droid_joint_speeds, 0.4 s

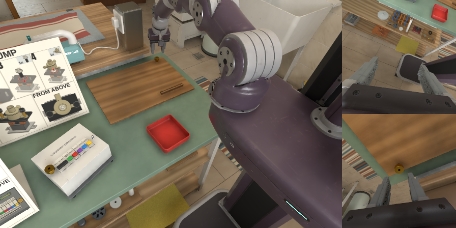R joints 104 80 6 44 -2 36 5, -93 -777 877, -8 -24 -97, 95 -30 0, 42. L joints 34 26 19 126 54 44 17, 313 207 1031, 9 -63 -77, -98 -20 5, 94. Torso joints 809. Base. Camera 430 30 1489, -41 -52 -75, -82 57 5

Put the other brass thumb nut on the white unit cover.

[0.00, 0.03, 0.01, -0.02, 0.00, -0.03, 0.01, 0.56, -0.01, -0.01, 0.00, 0.01, 0.01, 0.00, 0.00, 0.00, 0.000, 0.000, 0.000, 0.000]
